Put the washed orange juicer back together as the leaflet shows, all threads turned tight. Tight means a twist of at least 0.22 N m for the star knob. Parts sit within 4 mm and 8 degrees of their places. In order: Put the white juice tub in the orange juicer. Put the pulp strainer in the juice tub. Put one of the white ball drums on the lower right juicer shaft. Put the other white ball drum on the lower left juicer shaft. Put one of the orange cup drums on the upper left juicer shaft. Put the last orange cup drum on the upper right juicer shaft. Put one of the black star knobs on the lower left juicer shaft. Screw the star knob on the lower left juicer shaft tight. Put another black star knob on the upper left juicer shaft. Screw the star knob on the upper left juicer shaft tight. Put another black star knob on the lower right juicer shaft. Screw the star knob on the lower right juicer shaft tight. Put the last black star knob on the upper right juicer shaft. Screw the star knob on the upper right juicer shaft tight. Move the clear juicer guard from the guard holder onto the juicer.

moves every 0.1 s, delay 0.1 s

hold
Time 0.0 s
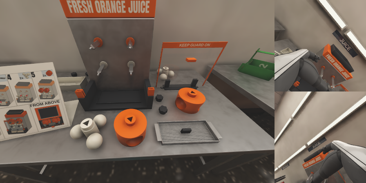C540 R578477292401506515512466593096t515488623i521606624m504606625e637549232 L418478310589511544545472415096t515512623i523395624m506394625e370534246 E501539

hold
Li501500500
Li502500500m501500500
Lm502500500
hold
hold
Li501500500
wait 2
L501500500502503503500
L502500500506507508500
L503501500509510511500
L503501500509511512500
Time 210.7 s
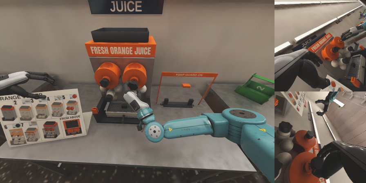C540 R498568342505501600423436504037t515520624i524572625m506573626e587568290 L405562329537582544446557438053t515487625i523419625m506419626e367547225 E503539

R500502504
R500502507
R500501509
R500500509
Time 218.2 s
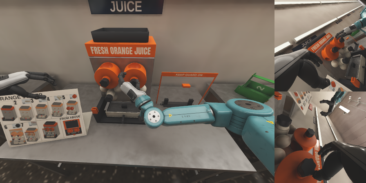C540 R495561349504500600414449503055t509513624i524583625m507584625e586561293 L405562330537582544446557438053t515487625i523419625m506419626e367547225 E503539

R488522501499500493500t507497501e488504503
R482517501499500493500t508501501e483500505
R478507500500500494500t508505501e480497506
R478499500500500494500t505509501
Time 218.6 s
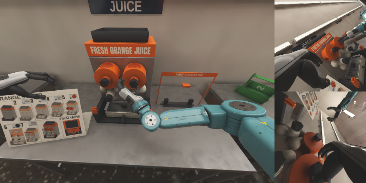C540 R491569349505500600409458504068t513501624i524583625m507584625e582562294 L405561329537582544446557438053t515487625i523419625m506419626e367547225 E503539

R481490500499499494500t502512500
R487483499499499494500t498515500
R495478499500499493500t495518500
R504478499501500493500t492517500
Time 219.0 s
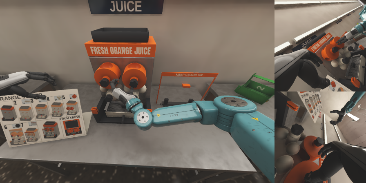C540 R484567349504501600406466504068t528501624i524583625m507584625e577559296 L405562329537582544446557438053t515487625i523419625m506419626e367547225 E503539

R512479499501500493500t485519501
R518483498502500492500t478518501e518478499
R522490498502501491500t470515502e519480498
R525499503502502491500t466504502e519485497
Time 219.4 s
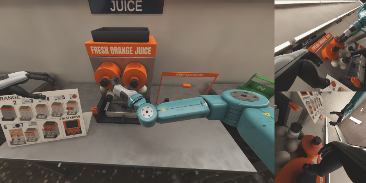C540 R488563348503502600404473503051t545518621i524583625m507584625e582553296 L405562329537582544446557438053t515487625i523419625m506419626e367547225 E503539

R522506503501502491500t462494503 L502499499500500500500
R519511503501502491500t460484504
R521508502501502493500t460474504
R524501503t471484505i500497500m500497500
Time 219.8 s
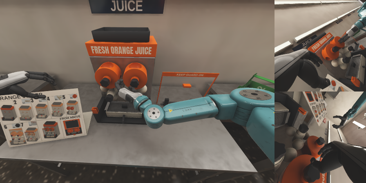C540 R492568347502501600402482502029t533540618i524583625m507584625e587552295 L405562329537582543447557438053t515487625i523419625m506419626e368547225 E503539

R523496502t483481506i500491500m500491500 L504498498
Rt486478507i500487500m500488500
Rt486475508i500492500m500492500
R514495501t486479508i499499500m500499499
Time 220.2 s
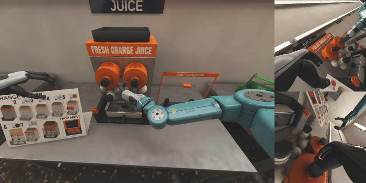C540 R495569348502501600401485502010t530551615i524576625m507576625e589552294 L405562329537582543447557438053t515487625i523419625m506419626e368547225 E503539

R514496501501503499500t491470510i500497501m500496500
R514496501501503503500t488464510i500497500
R513496500501502520500t479459510e506523493
R513498501501502539500t472454509e501546488
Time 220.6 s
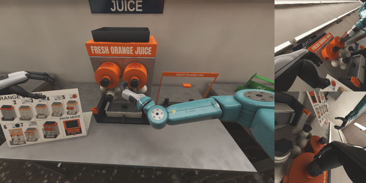C540 R496569348503500600401483503005t533551615i524571626m507571625e589552294 L405562329537582543447557438053t515487625i523419625m506419626e368547225 E503539

R514498503502503549500t468452506e492554485
R515498505503503552500t466452503e483550485
R514499509503503552500t465460498e475543486
R505503507502500548500t479486496e468536488
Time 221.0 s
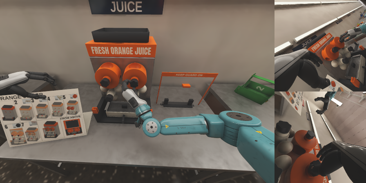C540 R497568348504500600433426503043t517511625i524569625m507569625e584574290 L405561330537582544446557438053t515487625i523419625m506419626e367547226 E503539

R500505500501500530500t507517502
Rt515526503i499498500
R501503499500500502500t515524502
Rt508513500i499497500
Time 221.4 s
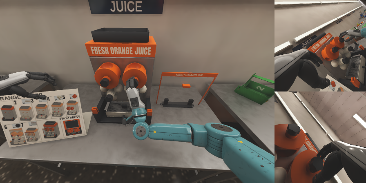C540 R498568349504500600472404501045t507511625i524571625m507570626e575583286 L405562330537582544446557438053t515487625i523419625m506419626e367547226 E503539

Rt504501500m500497499
R500501499500500502500t504510498i499491498m499491497
R500501500500500512500t503520495i499487496m499487495
R500502500500500521500t501523494i498486496m499486495
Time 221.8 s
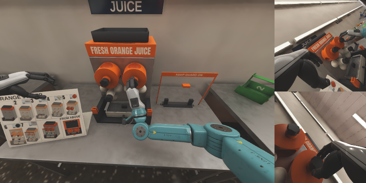C540 R498568349504499600474403501039t513517625i524572626m506571626e575583286 L405562330537582544446557438053t515487625i523419625m506419626e367547225 E503539

R499502499500500517500t501524494i498485496m500485495
Ri498485497
hold
Rt503522495i498486497m500486495
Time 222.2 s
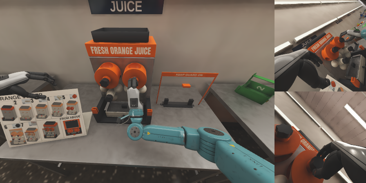C540 R498568349504500600495400500035t511519624i525570625m506569626e569587284 L405562330537582544446557438053t515487625i523419625m506419626e367547225 E503539

R500502499500500504500t502518496i498488497m500488496
R500502499501500523500t502516497i498490498m500489497e478508495
R500502499501500540500t502514498m499490497
R500502499501500531500t503513498i497491498m499491497
